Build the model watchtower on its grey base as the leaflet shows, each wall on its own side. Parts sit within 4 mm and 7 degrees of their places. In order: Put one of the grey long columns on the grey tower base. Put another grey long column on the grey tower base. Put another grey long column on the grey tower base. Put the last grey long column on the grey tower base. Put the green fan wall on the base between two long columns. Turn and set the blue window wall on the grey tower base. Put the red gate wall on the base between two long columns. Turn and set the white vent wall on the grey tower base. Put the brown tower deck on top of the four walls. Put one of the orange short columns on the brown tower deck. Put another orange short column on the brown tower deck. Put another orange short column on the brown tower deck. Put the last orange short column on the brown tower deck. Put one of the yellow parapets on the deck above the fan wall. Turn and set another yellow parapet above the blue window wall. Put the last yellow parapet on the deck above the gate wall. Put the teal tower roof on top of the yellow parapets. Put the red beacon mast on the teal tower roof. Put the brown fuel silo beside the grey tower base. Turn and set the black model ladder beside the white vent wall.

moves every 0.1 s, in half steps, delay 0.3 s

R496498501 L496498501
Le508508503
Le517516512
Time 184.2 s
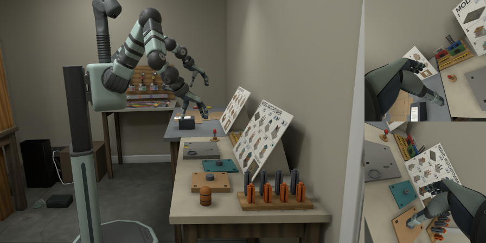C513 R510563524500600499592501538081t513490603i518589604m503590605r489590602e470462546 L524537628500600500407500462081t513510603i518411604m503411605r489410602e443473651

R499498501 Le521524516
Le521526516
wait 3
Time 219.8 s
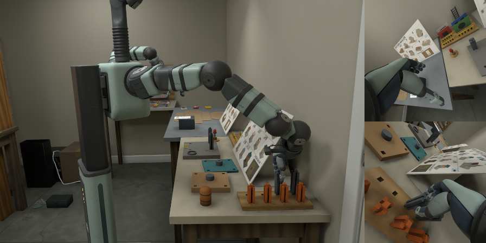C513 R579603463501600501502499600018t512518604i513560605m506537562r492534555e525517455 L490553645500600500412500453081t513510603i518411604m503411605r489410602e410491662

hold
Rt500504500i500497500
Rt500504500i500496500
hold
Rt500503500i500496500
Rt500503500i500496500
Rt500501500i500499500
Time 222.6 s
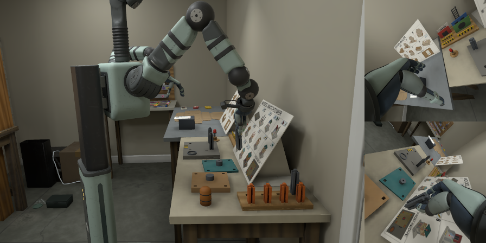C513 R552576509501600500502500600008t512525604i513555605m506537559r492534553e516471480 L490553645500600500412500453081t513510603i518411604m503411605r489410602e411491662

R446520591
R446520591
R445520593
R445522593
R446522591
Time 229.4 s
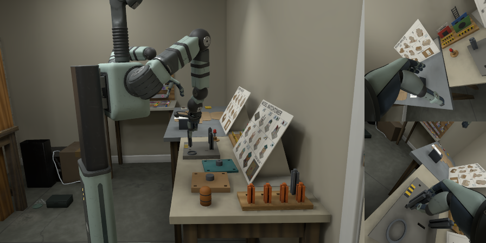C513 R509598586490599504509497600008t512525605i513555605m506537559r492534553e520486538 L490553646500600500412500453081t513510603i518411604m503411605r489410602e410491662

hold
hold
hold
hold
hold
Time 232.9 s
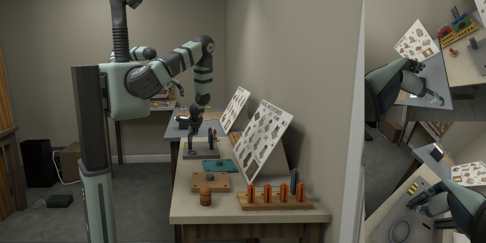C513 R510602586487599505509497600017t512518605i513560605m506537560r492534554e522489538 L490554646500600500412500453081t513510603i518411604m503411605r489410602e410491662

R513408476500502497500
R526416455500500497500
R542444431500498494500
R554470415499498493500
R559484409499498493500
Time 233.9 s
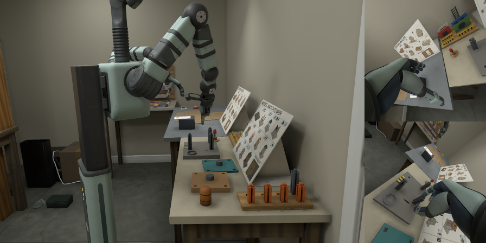C513 R525574563494600505508496600018t512518605i513561605m506537562r492534555e514466508 L490554646500600500412500453081t513510603i518411604m503411605r489410602e410491662

R558486408497500491500
R557486409499500490500
R558484410499498490500
R558484410497498491500
R557486409497498491500
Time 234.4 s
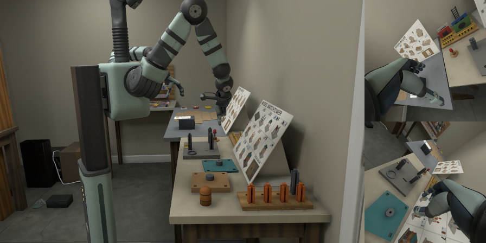C513 R541571538502600503506497600018t512518605i513561605m506537562r492534555e512465489 L490553646500600500412500453081t513510603i518411604m503411605r489410602e410491662

R557484409497498491500
R557484409499498493500e510514485
R555486410499500493500e516518485
R555486410497498491500
R557484412499498490500
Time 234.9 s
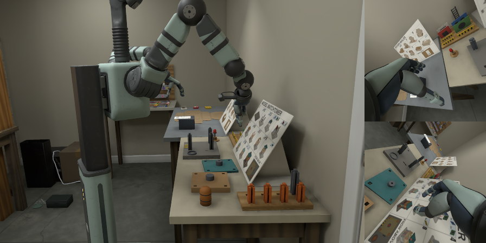C513 R559566511511599502504498600018t512518605i513561605m506537562r492534555e511468477 L490553645500600500412500453081t513510603i518411604m503411605r489410602e410491662

R555486410499498490500
R555486410499498490500
R557486409497500491500
R557488412497500491500
R554502417497498491500
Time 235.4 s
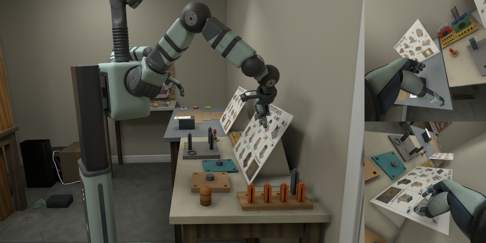C513 R574563488518598501502499600018t512518605i513561605m506537562r492534555e513474468 L490553645500600500412500453081t513510603i518411604m503411605r489410602e410491662

R549524427499498493500
R530560454500500494500
R512590480
R501598499
R499590504
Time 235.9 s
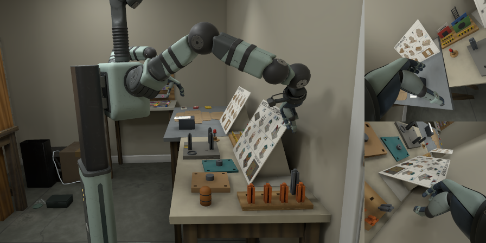C513 R590564465525597500501500600018t512518605i513561605m506537562r492534555e518492456 L490553645500600500412500453081t513510603i518411604m503411605r489410602e410491662

R497568503
R497546500
R499520501
R497504503
hold
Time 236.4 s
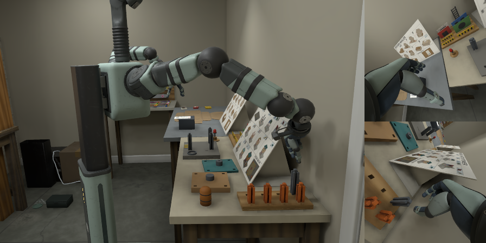C513 R591588462526597500501500600018t512518605i513561605m506537562r492534555e523508455 L490553645500600500412500453081t513510603i518411604m503411605r489410602e410491662

hold
hold
hold
R496496501
R494496503
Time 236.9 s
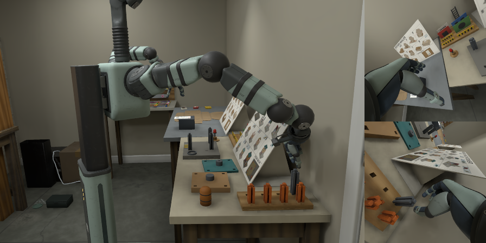C513 R592591462526597500501500600018t512518605i513561605m506537562r492534555e524510455 L490553645500600500412500453081t513510603i518411604m503411605r489410602e410491662

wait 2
R497496503
hold
R497502500
R497516500
R499528501501500499500
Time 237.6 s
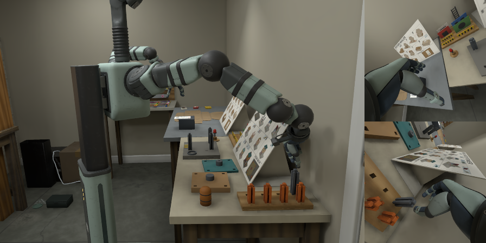C513 R591591463526597500501500600018t512518605i513561605m506537562r492534555e524509455 L490553645500600500412500453081t513510603i518411604m503411605r489410602e411491662

R499538501
R499542501
R499536501
R499524501
R496510501
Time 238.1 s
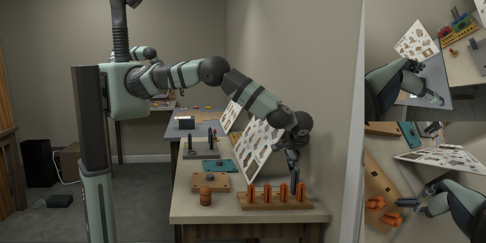C513 R591596463526596500501499600018t512518605i513561605m506537562r492534555e525514455 L490553645500600500412500453081t513510603i518411604m503411605r489410602e411491662

R496502501m499500501
hold
Rt500502500i500498500
Ri500496500
Ri500496500
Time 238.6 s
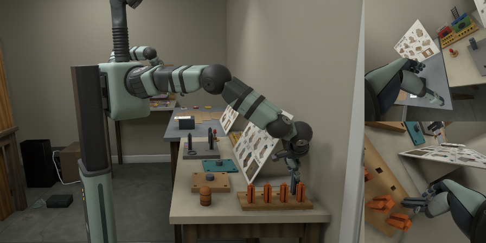C513 R592602463527596500502500600019t512517605i513561605m505537562r492534555e525519455 L490553645500600500412500453081t513510603i518411604m503411605r489410602e411491662

Ri500496500
Ri500496500
Ri500496500
Ri500495500
Ri500495500
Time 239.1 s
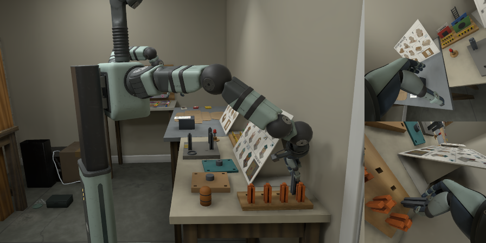C513 R592602463527596500502500600017t512517605i513557605m505537562r492534555e525519455 L490553645500600500412500453081t513510603i518411604m503411605r489410602e411491662

Ri500495500
Ri500495500
Ri500495500
Ri501495500
Rt500505499i500497499
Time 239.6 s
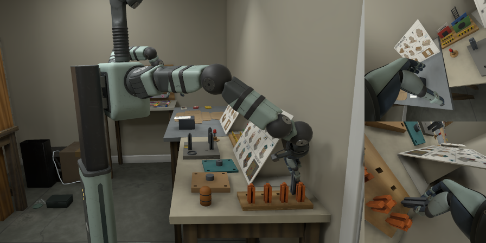C513 R592602463527596500502500600013t512518605i513549606m505537562r492534555e525519455 L490553645500600500412500453081t513510603i518411604m503411605r489410602e411491662

Rt501506499m500500499r500500499
R497492500m501500498r500500498
R497472500m501500497
R496448501t500505499i501497499
R496422501
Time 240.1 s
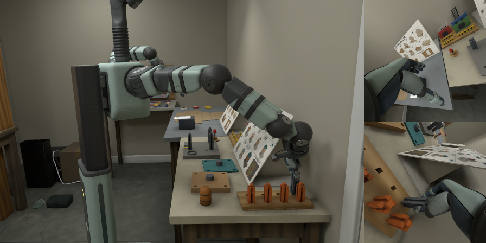C513 R592602463527596500502500600011t512519605i513547606m505537562r492534555e525519455 L490553645500600500412500453081t513510603i518411604m503411605r489410602e411491662

R496406499499500499500
R496396499
R496392499
R496390499
R494392500
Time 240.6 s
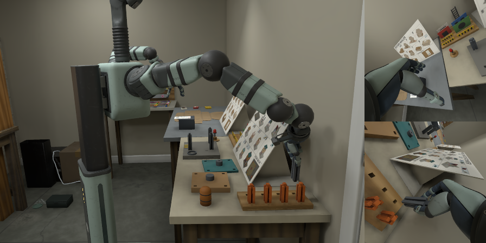C513 R592585463527596500501500600011t513519605i514547606m506537559r492534553e522503455 L490553645500600500412500453081t513510603i518411604m503411605r489410602e410491662

R496392501
R493396507e472456502
R483402525
R470420546
R458458569
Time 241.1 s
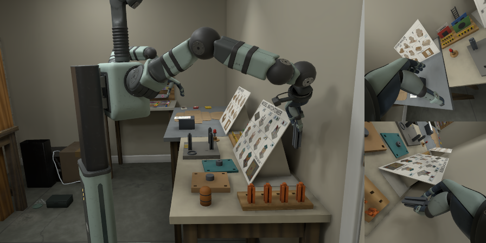C513 R591558463527596500501499600011t513519605i514547606m506537559r492534553e517492455 L490553645500600500412500453081t513510603i518411604m503411605r489410602e411491662

R452492586500502500500e479428559
R449516591e496436579
R449528591e507450593
R449530591e510462596
R448528590e502468585
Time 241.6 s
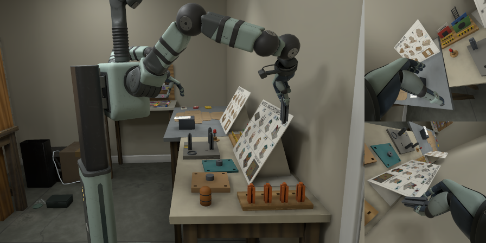C513 R582543480527596500502500600011t513519605i514547606m506537559r492534553e509470469 L490553645500600500412500453081t513510603i518411604m503411605r489410602e411491662

R449528588
R449530588
R448530587
R449530588
R449530588
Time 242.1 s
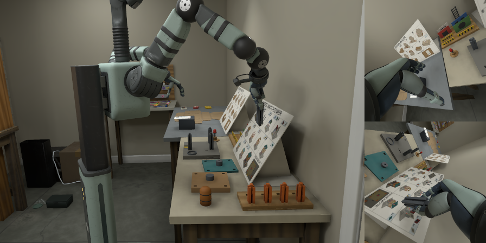C513 R570550502527596500502500600011t513519605i514547606m506537559r492534553e509463488 L490553646500600500412500453081t513510603i518411604m503411605r489410602e411491662

R449530588503500500500
R451528587
R451528587
R451530587
R451530587500502500500
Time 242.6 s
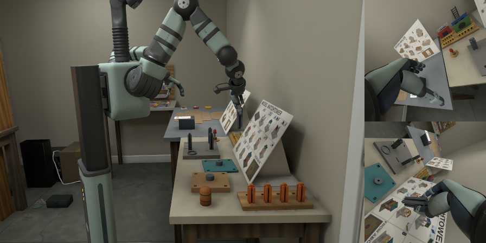C513 R556559527527596500502500600011t513519605i514547606m506537559r492534553e506459504 L490553646500600500412500453081t513510603i518411604m503411605r489410602e411491662

R449530588
R451530587
R451530587e479518568
R449530586e482516553
R451530584e488514537
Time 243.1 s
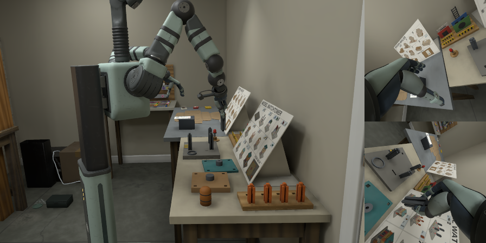C513 R542568554527596500503500600011t513519605i514547606m506537559r492534553e501462527 L490554646500600500412500453081t513510603i518411604m503411605r489410602e411491662

R451530584e498514527
R449530586e502518525
R451530587e507524530
R451530587e512530533
R449528586e519536534
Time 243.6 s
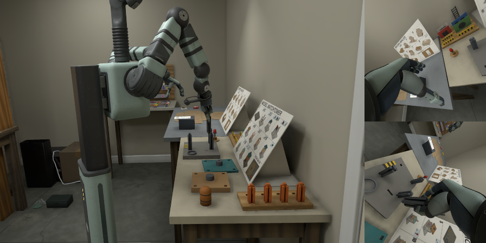C513 R528577578527596500502499600011t513519605i514547606m506537559r492534553e498466538 L490553646500600500412500453081t513510603i518411604m503411605r489410602e411491662

R449530586e524544536
R452534583e528556537
R456538573e533566537
R464540560e535568533
R477538536e534562523
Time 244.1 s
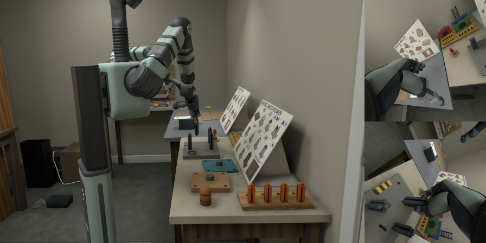C513 R515585602527596500502499600011t513519605i514547606m506537559r492534553e503477547 L490554646500600500412500453081t513510603i518411604m503411605r489410602e411491662

R488530514e525546512
R496516501e513524504
hold
hold
hold
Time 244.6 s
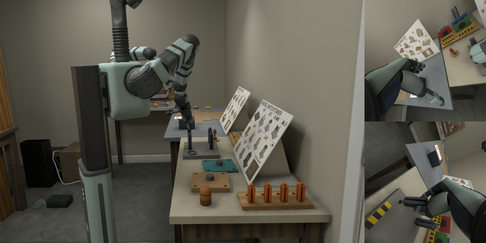C513 R508595614527596500503499600011t513519605i514547606m506537559r492534553e510490552 L490554646500600500412500453081t513510603i518411604m503411605r489410602e411491662

hold
hold
R501498496
R503500494
hold
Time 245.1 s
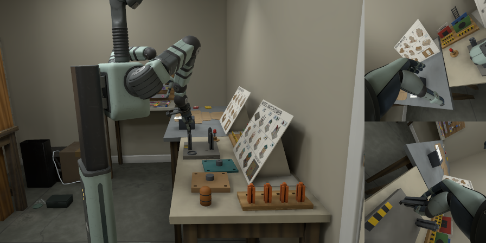C513 R508595614527596500503499600011t513519605i514547606m506537559r492534553e510490552 L490554646500600500412500453081t513510603i518411604m503411605r489410602e411491662

hold
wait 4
R500500500497502500500
R500502503493504501500e504512504
R500506503490506501500e508520506
R501506504490506501500
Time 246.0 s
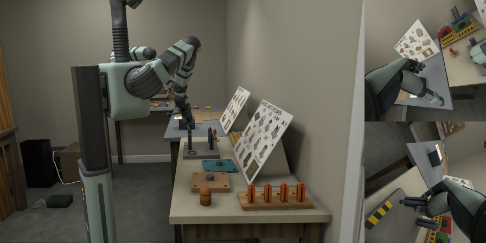C513 R509595614527596500503499600011t513519605i514547606m506537559r492534553e510490553 L490554646500600500412500453081t513510603i518411604m503411605r489410602e411491662

R501504504492504500500e501516507
R500502503493502498500
R500502500
hold
R500498497500502500500
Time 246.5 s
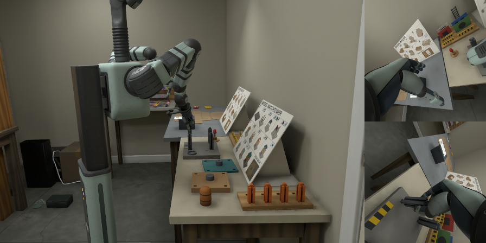C513 R509597615526596490507508599011t513519605i514547606m506537559r492534553e511494554 L490554646500600500412500453081t513510603i518411604m503411605r489410602e411491662

hold
R499498499500500500500
hold
hold
hold
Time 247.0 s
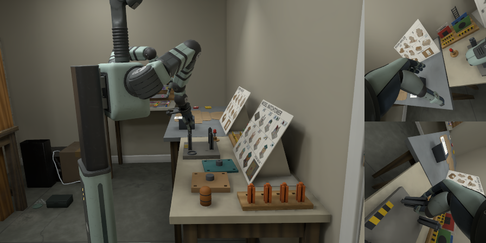C513 R509597615526596489508509599011t513519605i514547606m506537559r492534553e511494554 L490553646500600500412500453081t513510603i518411604m503411605r489410602e411491662

hold
R500502497e513512496
R500506497e518520496
R500508497e516518496
R500508497e513520499
R497506497e513516496
R497506497e511516497
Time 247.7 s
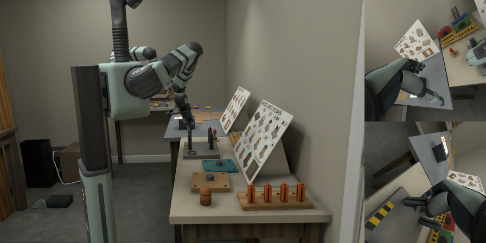C513 R509599615526596489508510599011t513519605i514547606m506537559r492534553e513497554 L490554646500600500412500453081t513510603i518411604m503411605r489410602e411491662

R499504499
hold
hold
hold
R500500497499498501500
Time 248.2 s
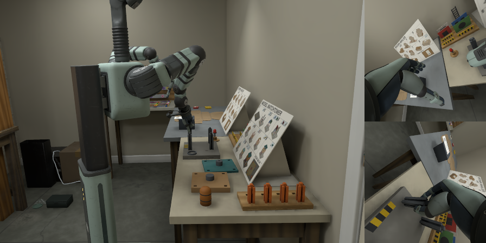C513 R509600615526596489508510599011t513519605i514547606m506537559r492534553e515500553 L490553646500600500412500453081t513510603i518411604m503411605r489410602e411491662

R501502499
R501504499500498503500
R500506497
R499504496500500500500
hold
hold
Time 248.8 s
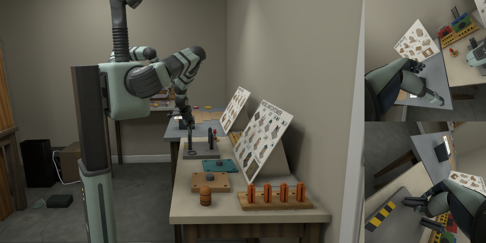C513 R510601616525596488507510599011t513519605i514547606m506537559r492534553e516501553 L490554646500600500412500453081t513510603i518411604m503411605r489410602e411491662

Rt502505500i500497499r500501499
Rt501504499i500498499
R500498497t500501500i500499500r500499500
Rt499500500i500501500r500499501
Rt500499500
Ri500501500
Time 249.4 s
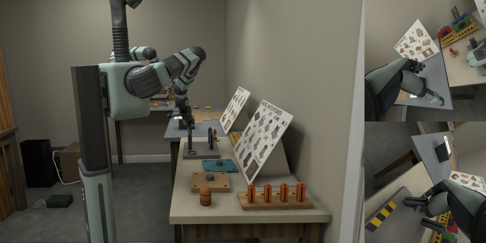C513 R510601615525596488507511599011t513518605i514547605m506537559r492534553e516501553 L490554646500600500412500453081t513510603i518411604m503411605r489410602e411491662

Rt500499500i500502500
Rt500497500i500503500
R499496499t500494500i499509500m500500501
R499492499t500496500i499511500m500500502r500500501
R497476497t500499500
R499456496t500502500r500500501
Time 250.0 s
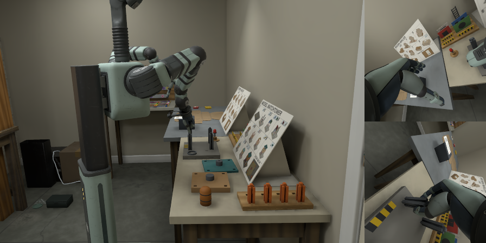C513 R510601615525596488507511599016t512515605i514550605m506537559r492533554e516501553 L490554646500600500412500453081t513510603i518411604m503411605r489410602e411491662

R500432497t501503500m499500501r500500501
R500416494500502500500t500503500
R506410480501508501500t500503500m500500501
R515416463503514503500t500503500
R528442442504524504500e519462442
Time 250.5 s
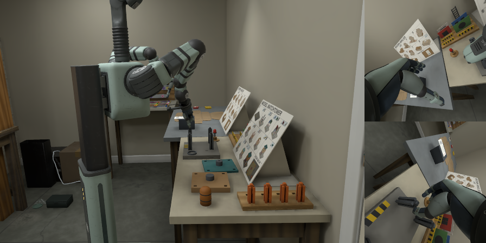C513 R510587615525596488507510599021t513515605i513560605m505537562r492533555e515491549 L490554646500600500412500453081t513510603i518411604m503411605r489410602e411491662

R536472426507532504500
R542486417508534506500
R541490416508536506500
R538490416508536506500
R538490419507536504500
